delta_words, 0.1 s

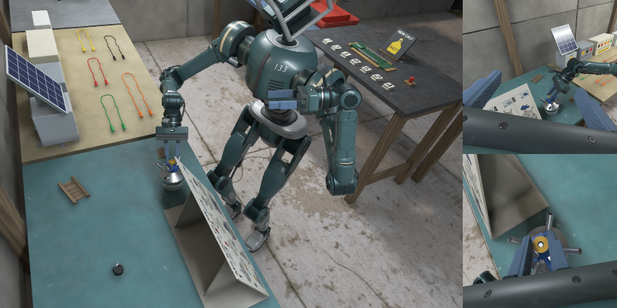R -111 847 807, 8 77 -63, -99 0 -12, 23. L 180 517 762, -98 21 6, 13 33 93, 110. Base. Camera 983, 8 70 71, 99 -12 0

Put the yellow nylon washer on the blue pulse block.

R down 6 close 7 L right 0 B500500500
